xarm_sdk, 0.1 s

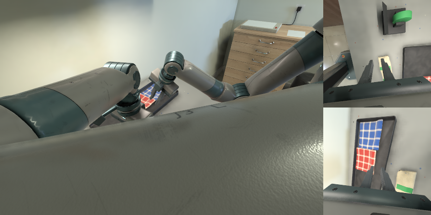R 649 26 876, 46 -1 -89, -89 2 -46, 27. L 493 296 937, 0 -1 -100, 100 2 0, 29. Base. Camera 231 479 1378, 47 -57 -67, -80 -60 -5
right.set_servo_cartesian([648.9, 25.6, 876.3, -152.8, -0.1, -91.0])
right.set_gripper_position(176)
left.set_servo_cartesian([493.1, 296.2, 936.7, -179.9, 0.4, 91.0])
left.set_gripper_position(194)
base.move(0.0, 0.0, 0.0)

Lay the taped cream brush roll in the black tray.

right.set_servo_cartesian([621.7, 24.8, 876.8, -160.3, 0.0, -89.5])
left.set_servo_cartesian([505.0, 289.7, 911.5, -180.1, 0.0, 92.0])
